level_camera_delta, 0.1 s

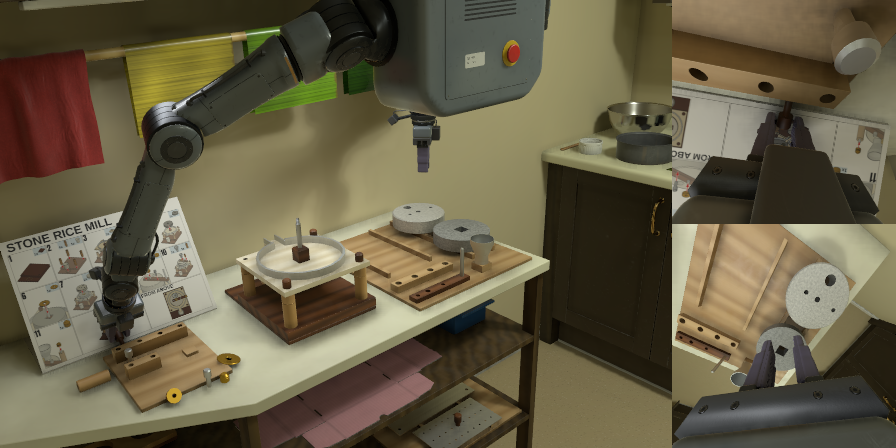R 215 534 1725, -1 100 0, 23 1 97, 28. L -548 738 1248, -32 84 43, -80 0 -60, 26. Base. Camera 776, -2 37 93, 100 6 0

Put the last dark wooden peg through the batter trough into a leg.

L500500500500500500475 B500500500
